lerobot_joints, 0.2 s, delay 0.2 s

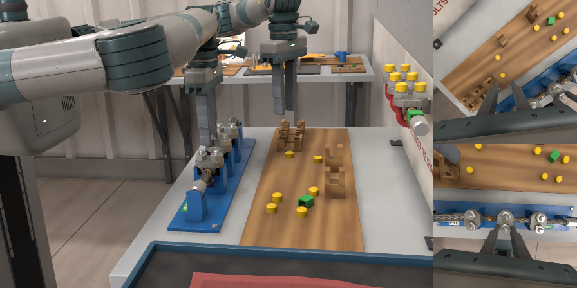R joints 98 14 -87 109 -82 92 -82, 497 25 93, 0 0 -100, -5 -100 0, 32. L joints 97 30 -83 89 -85 100 -147, 656 153 131, 1 0 -100, -45 -89 0, 35. Torso joints 612. Camera 818 -1006 447, -27 91 -33, 96 26 -6
{"right_j1.pos": 97.8, "right_j2.pos": 14.1, "right_j3.pos": -87.3, "right_j4.pos": 108.9, "right_j5.pos": -81.6, "right_j6.pos": 92.1, "right_j7.pos": -82.3, "right_grip.pos": 25, "left_j1.pos": 96.6, "left_j2.pos": 29.7, "left_j3.pos": -82.7, "left_j4.pos": 88.8, "left_j5.pos": -84.9, "left_j6.pos": 100.2, "left_j7.pos": -146.7, "left_grip.pos": 27, "t1.pos": 611.7}

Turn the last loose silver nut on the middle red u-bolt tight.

{"right_j1.pos": 95.9, "right_j2.pos": 14.5, "right_j3.pos": -85.2, "right_j4.pos": 109.0, "right_j5.pos": -82.7, "right_j6.pos": 94.2, "right_j7.pos": -134.8, "right_grip.pos": 25, "left_j1.pos": 96.6, "left_j2.pos": 29.7, "left_j3.pos": -82.7, "left_j4.pos": 88.8, "left_j5.pos": -84.9, "left_j6.pos": 100.2, "left_j7.pos": -146.7, "left_grip.pos": 27, "t1.pos": 612.3}
